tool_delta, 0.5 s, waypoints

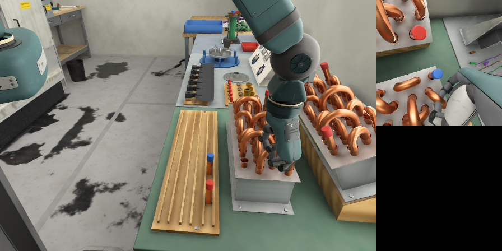R 174 352 434, -24 80 55, 33 60 -73, 1, tips 18 35 105, 18 57 108, 6 44 63. Base. Camera 468, 0 53 85, 100 1 0

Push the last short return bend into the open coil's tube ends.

R500511514500499499499t502519490i504482489m500501499 B500500500
